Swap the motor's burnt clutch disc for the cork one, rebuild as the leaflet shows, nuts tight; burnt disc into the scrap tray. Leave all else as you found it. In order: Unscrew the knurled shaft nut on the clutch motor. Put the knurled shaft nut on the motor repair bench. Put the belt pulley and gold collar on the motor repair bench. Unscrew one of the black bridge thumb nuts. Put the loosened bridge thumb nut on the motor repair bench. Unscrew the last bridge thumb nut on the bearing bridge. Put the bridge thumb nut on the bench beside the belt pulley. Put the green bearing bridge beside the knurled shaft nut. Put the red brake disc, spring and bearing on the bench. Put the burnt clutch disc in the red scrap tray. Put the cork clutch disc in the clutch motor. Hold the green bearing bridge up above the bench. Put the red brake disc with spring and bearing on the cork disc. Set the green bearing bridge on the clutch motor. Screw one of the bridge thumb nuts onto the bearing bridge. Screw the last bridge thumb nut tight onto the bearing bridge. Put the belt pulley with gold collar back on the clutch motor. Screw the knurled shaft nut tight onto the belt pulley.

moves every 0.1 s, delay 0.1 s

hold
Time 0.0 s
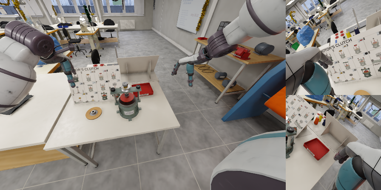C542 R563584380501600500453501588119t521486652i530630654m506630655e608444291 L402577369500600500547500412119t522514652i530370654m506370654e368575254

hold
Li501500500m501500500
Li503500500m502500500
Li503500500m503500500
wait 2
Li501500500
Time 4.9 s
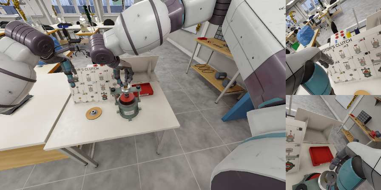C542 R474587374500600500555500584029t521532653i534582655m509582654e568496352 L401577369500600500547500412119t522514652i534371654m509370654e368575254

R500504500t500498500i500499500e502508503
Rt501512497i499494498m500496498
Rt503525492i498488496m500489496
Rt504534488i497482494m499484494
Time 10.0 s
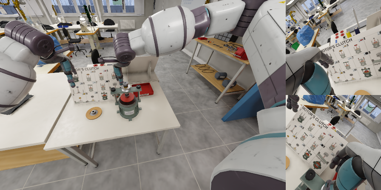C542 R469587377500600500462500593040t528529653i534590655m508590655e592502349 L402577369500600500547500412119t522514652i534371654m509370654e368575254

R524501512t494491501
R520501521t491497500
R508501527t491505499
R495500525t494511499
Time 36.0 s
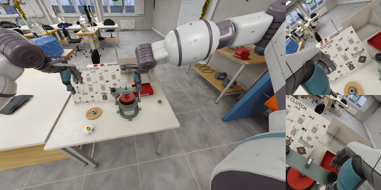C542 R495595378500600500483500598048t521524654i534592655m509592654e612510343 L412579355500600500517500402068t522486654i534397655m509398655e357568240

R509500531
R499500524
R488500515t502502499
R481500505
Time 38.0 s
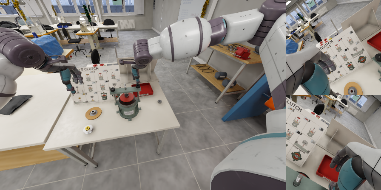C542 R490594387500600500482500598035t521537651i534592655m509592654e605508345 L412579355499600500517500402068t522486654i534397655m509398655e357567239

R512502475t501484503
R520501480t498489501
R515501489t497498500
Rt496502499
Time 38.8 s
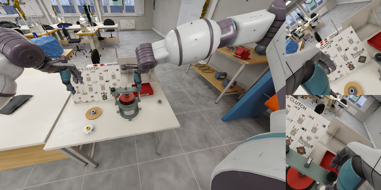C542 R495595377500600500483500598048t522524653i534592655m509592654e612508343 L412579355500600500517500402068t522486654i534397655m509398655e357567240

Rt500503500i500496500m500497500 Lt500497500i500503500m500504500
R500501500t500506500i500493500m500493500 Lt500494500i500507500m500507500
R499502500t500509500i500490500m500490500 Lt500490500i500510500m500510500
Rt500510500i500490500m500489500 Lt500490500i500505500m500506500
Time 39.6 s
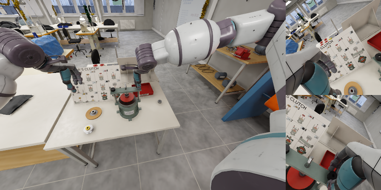C542 R495595377500600500483500598021t521536654i534578655m509578655e611509343 L412579355500600500517500402046t522476654i534409655m509410655e357568240

Rt502516494i498491497m499492496 Lt499498500i500501500m500501500
Rt502523492i498489496m499490495 Lt500496500i500503500m500502500
Rt502521493m500491496 Lt500503501i500498500m500498501
Rt502521494i498488497m500491497
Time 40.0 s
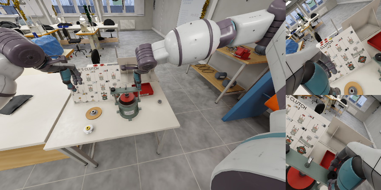C542 R495595377500600500483500598018t522538652i534577654m509576653e611509343 L412579355500600500517500402038t522471653i533412654m509412654e357568240

R500495501e502503500
R500486501 Lm500499500
R501478500i498488496 L506499502
R502473499 L517499505t500501500
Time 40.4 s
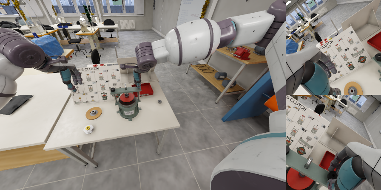C542 R495592378500600500483500599018t522538653i534577655m509576654e612508342 L412579355500600500517500402042t522473653i533410654m509410654e357568240

R507475496 L530497510
R515482494 L541496515e517497533
R524498491 L549496518e521496538
R530518489 L552498519e524497540
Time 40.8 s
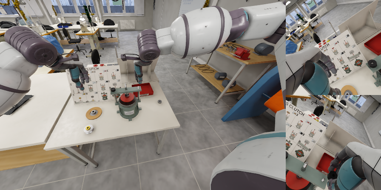C542 R499583376500600500483500598018t521538653i534577655m509576654e620507338 L426578360500600500517500402043t521474653i533410654m509410654e364567253

R530535488 L552501519e527500539
R526544489 L551503518e529502537
R521549491 L543507516e525502529
R518553492 L532516511
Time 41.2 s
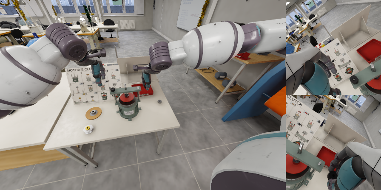C542 R510597371500600500483500598018t521538653i534577655m509576654e629518334 L447578368499600500517500402043t521474653i533410654m509410654e375567268

R514553493 L519520507
R512554494e501523502 L508523503
R509554496 L501517500
R508555497 L499509499
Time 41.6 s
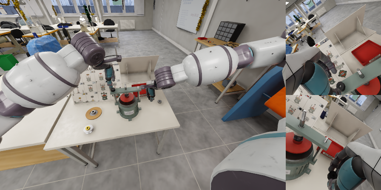C542 R517620368500600500483500599018t521538653i534577655m509576654e630526335 L455587370499600500517500402043t521474653i533410654m509410654e379571270

R505553498500500500500
R504550498
R502542499
R501532500
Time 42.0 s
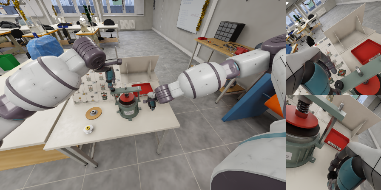C542 R519642367500600499483501598018t521538653i534577655m509576654e625532339 L455588370499600500517500402043t521474653i533410654m509410654e379572270

R500523500e486502509
R500518500e487500508
R500512500e492500505
R500506499
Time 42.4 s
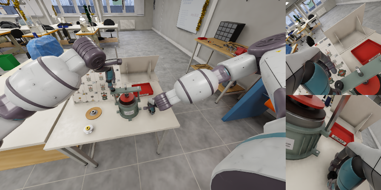C542 R519652367500600500483500598018t521538653i534577655m509576654e620533342 L455588370499600500517500402043t521474653i533410654m509410654e379572270

hold
hold
hold
hold
hold
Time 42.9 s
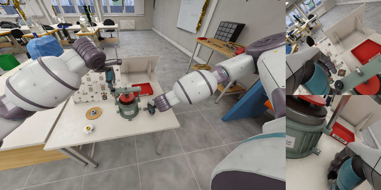C542 R519652367500600500483500598018t521538653i534577655m509576654e620533343 L455588370499600500517500402043t521474653i533410654m509410654e379572270

L499501501
L499501502
hold
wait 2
Rt502511497i499494498m500496498 L500506500
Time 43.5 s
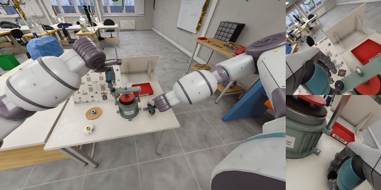C542 R519652367500600500483500598018t521538653i534577655m509576654e620533343 L454588371499600500517500402043t521474653i533410654m509410654e379572270

R500501500t500499500i500499500m500499500 L500512500
Ri500501500m500501500 L500516500
L499515500
Rt500500499i500501500m500501500 L499513500
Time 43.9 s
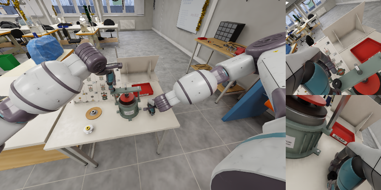C542 R519652367500600500483500598022t521535653i534578655m509577654e620533343 L454594370499600500517500402043t521474653i533410654m509410654e379575268

Ri500501500m500502500 L501509502
Rt500496500i500506500m500506500 L506505515e507498509
R500498501t500491500i499511499m500511500 L510501527
R501489501t500488501i499516499m500514500 L507500529
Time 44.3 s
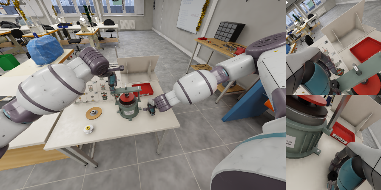C542 R519652367500600500483500598027t521533652i534581655m509581654e620533343 L456596374500600500517500402046t521477654i533410654m509410654e380576270

R501478501t500488501i499513500m500512501 L499500525t500493499
R500470500t500489501i500510501m500510501 L487500516t498490499
R500464501t500490500i500507500m500509500 L479499507t496491499
R504456502t500494500i500505500 L476500494t494494499
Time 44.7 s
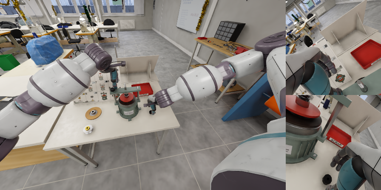C542 R519640367500600500483500599060t521517654i533599655m509598655e625528338 L453596383499600500518500402040t526470653i533410654m509410654e384574274

R508450504 L480500483t493500499
R513448506m500501500 L489501476t493505500e484502482
R515448507 L500501477t496509501e488501487
R517449508 L512501485t499511502
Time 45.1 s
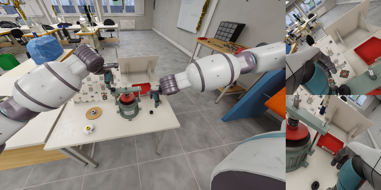C542 R524619370500600500483500598066t521514653i533601654m509601654e638524328 L449596376500600501517501402037t517468652i533410654m509410654e378575268

R519450509 L519501495t502509502
R520450511 L521500507
R520451511 L519500514t506502501
R520452511500500500500 L512500520t509495500
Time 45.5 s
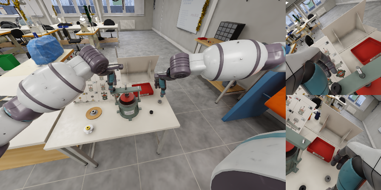C542 R531599373500600500483500598066t521514653i533601654m509601654e646526320 L455595376499600500517500401054t513484653i533410654m509410654e381575271

R520455511 L501500522t509488500
R517462510 L488501517t505484499
R512470508 L479500508t500485499
R505483504 L476500494t496489498e485498486
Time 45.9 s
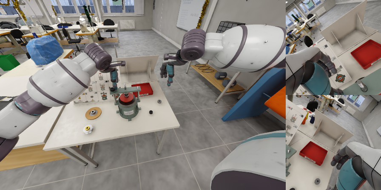C542 R539580377499600500483500598066t521514653i533601654m509601654e653530310 L453595383499600500518500402041t529472653i533410654m509410654e383574274

L479500483t493496499e482499481
R499499499e499501502 L488500477t492503500
L500501476t493509502
R501501500 L514502478t496513502
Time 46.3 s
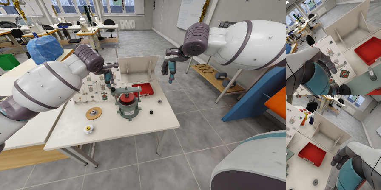C542 R540579378500600500483500598066t521514653i533601654m509601654e654531311 L449595376500600500518501402032t520462651i533410654m509410654e378575268

L521501481t499513502
L517500488t503511502
Lt503505501
L500500499t503500500
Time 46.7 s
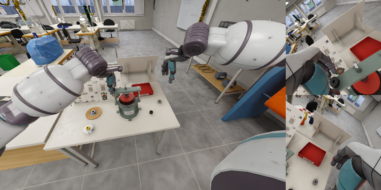C542 R540579378500600500483500598066t521514653i533601654m509601654e653531311 L454595370499600501517501402046t519477654i533410654m509410654e378576268

Lt502497500
R500500500
hold
hold
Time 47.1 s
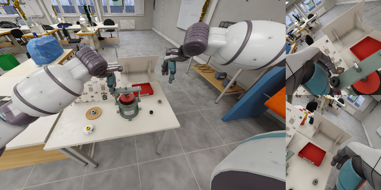C542 R540579378500600500483500598066t521514653i533601654m509601654e653531311 L454596370499600500517500402043t521474653i533410654m509410654e379576268

R500501501 L501500500
hold
hold
hold
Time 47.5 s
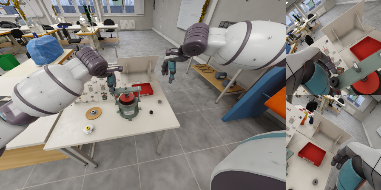C542 R540579378500600500483500598066t521514653i533601654m509601654e653530311 L455596370499600500517500402043t521474653i533410654m509410654e379576268

L505500514
L509500528e515494518
L507500531e515492518
L499500525
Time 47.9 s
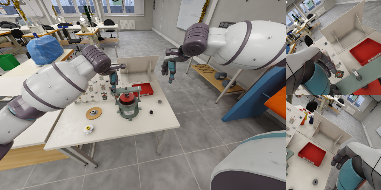C542 R540579378500600500483500599066t521514653i533601654m509601654e653530311 L457595379500600500517500401051t524481654i533410654m509410654e383574274

L487500516t498490498
L479500507t496491498
L476500494
L479501483t492500500
